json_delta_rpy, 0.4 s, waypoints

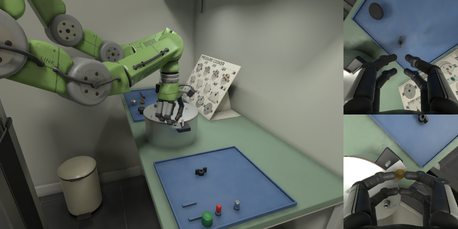R 427 -23 132, -1 0 -100, -80 -60 0, 14, tips 18 -16 131, 18 14 130, -18 3 127, -18 -13 128. L 579 323 137, 0 0 -100, 77 64 0, 16, tips 19 16 146, 18 -16 146, -18 -16 146, -18 15 147. Base. Camera 141 -639 465, 39 83 -41, 90 -43 -1

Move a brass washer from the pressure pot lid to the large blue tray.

{"right": {"position": {"x": 0.1, "y": 0.6, "z": 11.9}, "rotation": {"roll": 0.0, "pitch": 0.1, "yaw": 0.0}, "grip": 0.00, "thumb": {"thumb_x": 0.0, "thumb_y": 5.8, "thumb_z": -2.2}, "index": {"index_x": 0.0, "index_y": -7.0, "index_z": -3.1}, "middle": {"middle_x": 0.0, "middle_y": -2.6, "middle_z": 0.0}, "ring": {"ring_x": 0.0, "ring_y": 2.6, "ring_z": -0.1}}, "left": {"position": {"x": -0.3, "y": -0.4, "z": 0.4}, "thumb": {"thumb_x": 0.0, "thumb_y": -0.3, "thumb_z": 0.3}, "index": {"index_x": 0.0, "index_y": 0.3, "index_z": -0.1}, "middle": {"middle_x": 0.0, "middle_y": -0.1, "middle_z": 0.0}, "ring": {"ring_x": 0.0, "ring_y": -0.1, "ring_z": 0.0}}}
